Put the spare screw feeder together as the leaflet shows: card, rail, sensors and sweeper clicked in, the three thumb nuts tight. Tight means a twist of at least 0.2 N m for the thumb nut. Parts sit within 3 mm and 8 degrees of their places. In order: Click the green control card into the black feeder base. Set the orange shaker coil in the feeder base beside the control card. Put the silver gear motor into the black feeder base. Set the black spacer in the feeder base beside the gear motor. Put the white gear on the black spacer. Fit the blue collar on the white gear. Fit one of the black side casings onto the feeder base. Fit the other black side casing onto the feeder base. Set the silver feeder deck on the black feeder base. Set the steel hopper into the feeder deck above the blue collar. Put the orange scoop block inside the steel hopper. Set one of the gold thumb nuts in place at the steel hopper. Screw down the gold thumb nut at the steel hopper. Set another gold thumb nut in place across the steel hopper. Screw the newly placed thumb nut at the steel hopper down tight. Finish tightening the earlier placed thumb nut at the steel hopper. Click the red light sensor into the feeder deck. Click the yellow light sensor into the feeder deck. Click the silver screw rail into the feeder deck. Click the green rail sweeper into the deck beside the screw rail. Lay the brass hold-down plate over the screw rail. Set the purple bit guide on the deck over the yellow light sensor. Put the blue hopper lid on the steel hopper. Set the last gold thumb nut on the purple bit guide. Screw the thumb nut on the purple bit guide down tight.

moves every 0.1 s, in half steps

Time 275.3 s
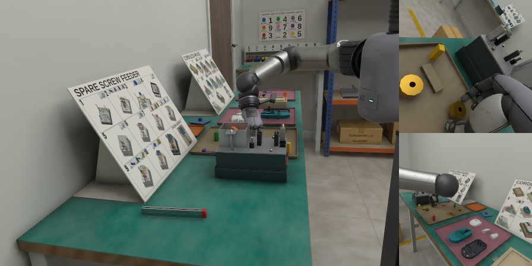C518 R536585488500600500500500400020t512517605i512562605m506536562r492534556e581529565

Rt500505500i500494500
Rt500505500i500494500
Ri500494500
Rt500505500i500494500
Rt500502499i500497499
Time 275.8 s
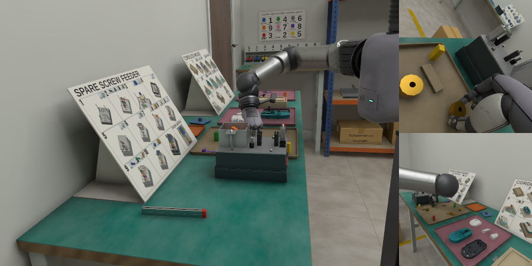C518 R536585488500600500500500400012t513522605i512555606m506536562r492534556e581529565

Rt500506498i501494498m500500499r500500499
Rt501509497i502491497m500500497r500500497
hold
Rm500500497
Rm500500497r500500498
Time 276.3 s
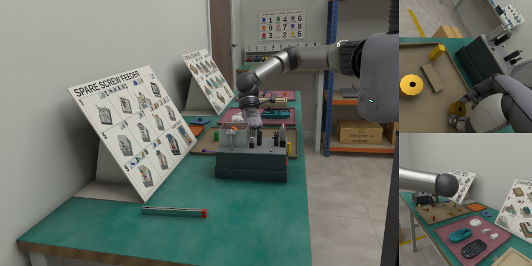C518 R536585488500600500500500400010t513523604i513554605m506536559r492534553e582529565

Rr500500498
Rm500500497r500500498
hold
Rm500500497r500500498
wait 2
R501486498m500501499r500501498
R501474498
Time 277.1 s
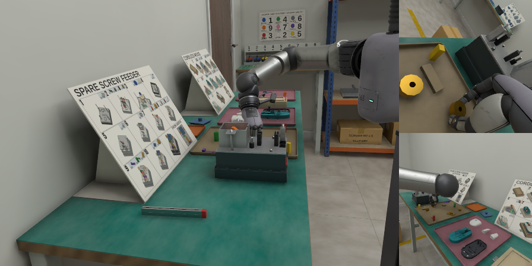C518 R536585488500600500500500400010t513523604i513554605m506536554r492534549e582529565

R499456497
R499442494
R498422492m500501499r500501499
R494404487
R488388474e475476487
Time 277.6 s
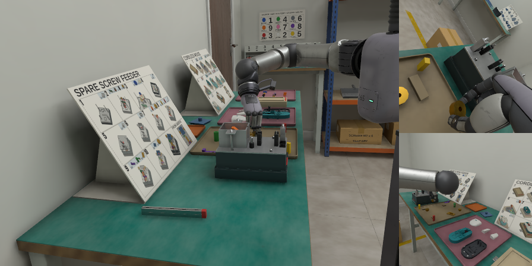C518 R535572487500600500500500400011t513523604i513554605m506538553r492536547e581525565

R481382459e458478476
R469390436e435472457
R461406416e422470444
R451432398499500502500e410472425
R444452387
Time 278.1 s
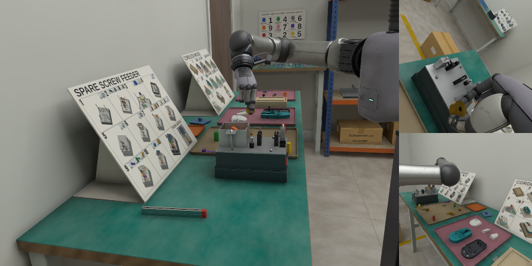C518 R530553477500600500500500400011t513523604i513554605m506538552r492536547e569520557

R441468380
R442478381
R449486393
R456494408e453492421
R465502428499502502500t502508499e465500435
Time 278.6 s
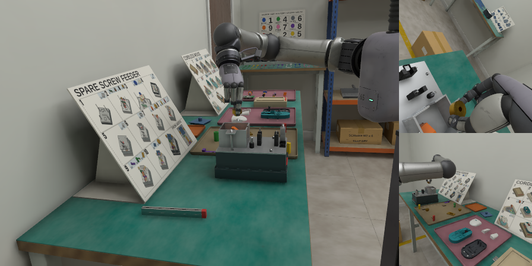C518 R517547452500600500500500400011t513523604i513554605m506538552r492536547e554516537

R473510445e476504452
R483516463e484510469
R492520479499500502500
R499520487
R499516494
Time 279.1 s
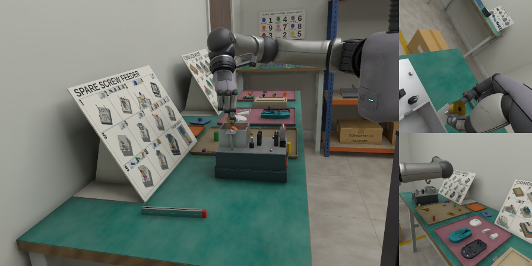C518 R514550445499600499499499400011t514523605i513554605m506538552r492536547e550517531

R502512497
hold
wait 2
R501498498
hold
Re502490501
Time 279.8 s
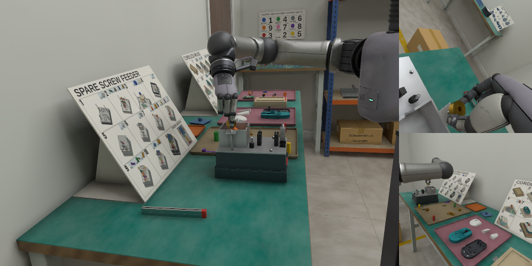C518 R513552445499600499499499400011t514523605i513554605m506538552r492536547e550518531

Re503474499
Re508458503
Re510444499
Rt500508498e511444497
hold
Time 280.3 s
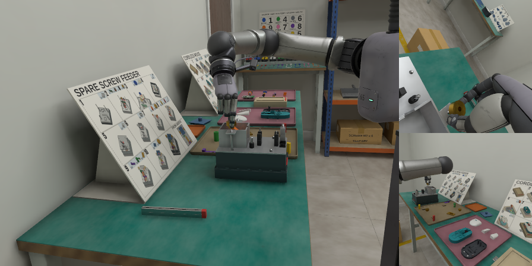C518 R513552445499600499500499400011t514523605i513554605m506538552r492536547e551510531

hold
hold
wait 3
R502500497
R502502497
R501506498
